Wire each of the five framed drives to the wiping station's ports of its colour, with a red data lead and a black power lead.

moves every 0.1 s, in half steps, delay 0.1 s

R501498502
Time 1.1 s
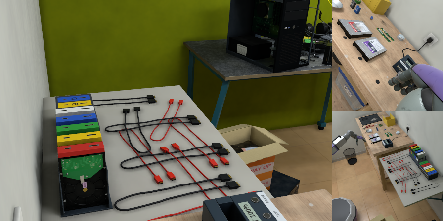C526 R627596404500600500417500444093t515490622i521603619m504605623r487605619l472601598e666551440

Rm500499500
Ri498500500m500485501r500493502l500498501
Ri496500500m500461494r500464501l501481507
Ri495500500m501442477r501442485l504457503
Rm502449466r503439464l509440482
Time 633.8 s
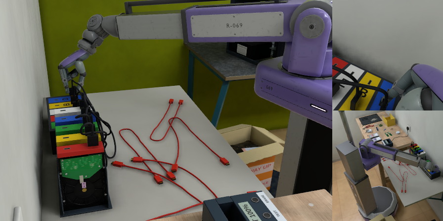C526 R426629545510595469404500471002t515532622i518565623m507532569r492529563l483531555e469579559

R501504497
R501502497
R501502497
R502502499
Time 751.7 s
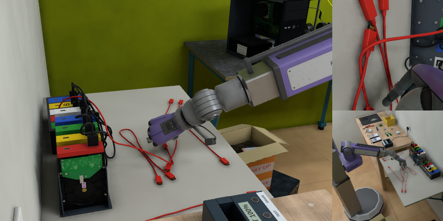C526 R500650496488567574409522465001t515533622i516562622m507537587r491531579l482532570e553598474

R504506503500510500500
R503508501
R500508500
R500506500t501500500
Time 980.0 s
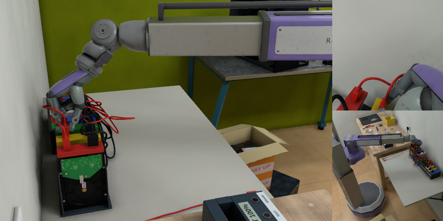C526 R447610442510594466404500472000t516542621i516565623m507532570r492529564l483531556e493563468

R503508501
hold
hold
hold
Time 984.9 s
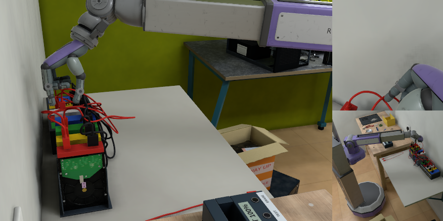C526 R445592445510594467404500472018t515521622i515572623m506536587r491532579l482532570e491548471

Ri500499500
R502498499
Rt500501500
hold
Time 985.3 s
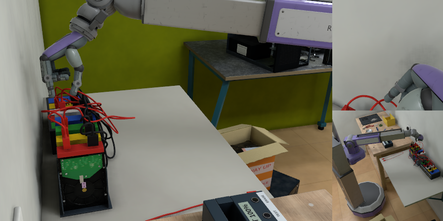C526 R445589446510594467404501472014t515524622i515570623m506536587r491532579l482532570e491545471

hold
R502500499
hold
R500500500
hold
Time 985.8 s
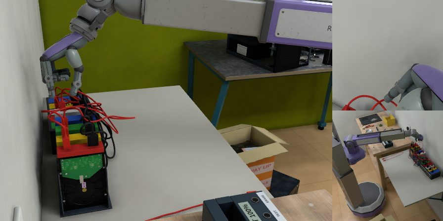C526 R445590446510594467404501472014t515525622i515570623m506536587r491532579l482532570e491545471

hold
R502498499
B500504500
B501516500
B502532500
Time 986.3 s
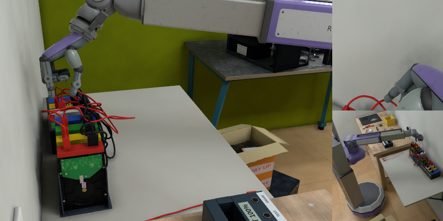C526 R445590446510594467404501472014t515525622i515570623m506536587r491532579l482532570e491545471

B503545500
B503547500
B503540500
B502526500
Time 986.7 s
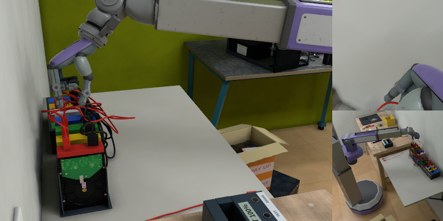C526 R454589431510594467404500472014t515525622i515570623m506536587r491532579l482532570e499545456

B502512500
B504513500
B509526500
B514541500
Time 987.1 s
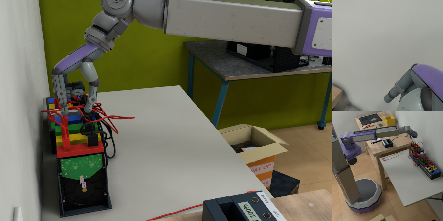C526 R457590425510594467404500472014t515525622i515570623m506536587r491532579l482532570e503545449

B515545500
B514541500
B510530500
hold
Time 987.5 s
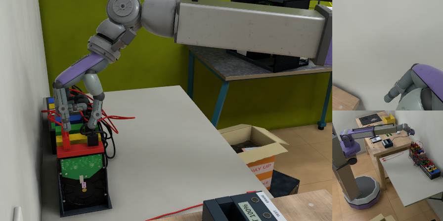C526 R463590406510594467404501472014t515525622i515570623m506536587r491532579l482532570e508545432

hold
hold
hold
hold
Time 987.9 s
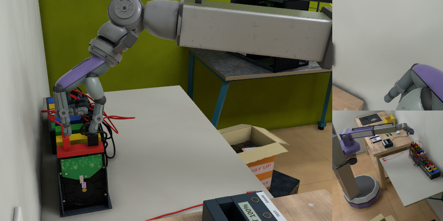C526 R463590404510594467404501472014t515525622i515570623m506536587r491532579l482532570e509545429

hold
hold
hold
R527510511506510495500t500504500i501494500
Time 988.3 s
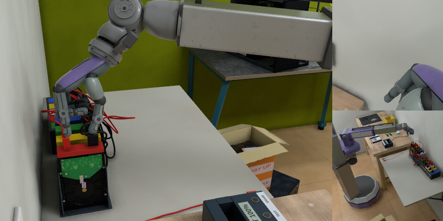C526 R463590403510594467404501472014t515525622i515570623m506536587r491532579l482532570e509545428

R554524521515520489500t500505500
R581536531525534482500t500505500
R591540534534544478500t501510497i501489498m501499499r500499498l500500499
R597542538539552475500t500501500i500499500m501500500r500500499l500500501
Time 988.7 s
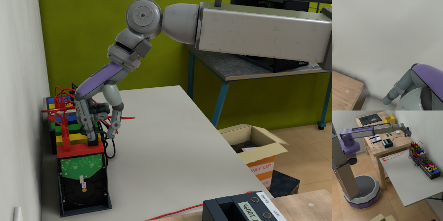C526 R474595408514596475401511488006t515530622i516564623m506536587r491532579l482532570e517546426

R600546539540554472500t500499500r500500499l500500501
R601548541540552472500i499505501m500500501
R601550541539552471500
R599548542540552472500
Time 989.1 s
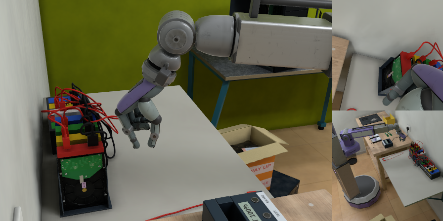C526 R494605416525596493408526528004t515531622i516564622m507536587r491532578l482532570e532549416

R599550542540552472500
R597552541538550473500
R597554543537550471500
R597556543537550471500
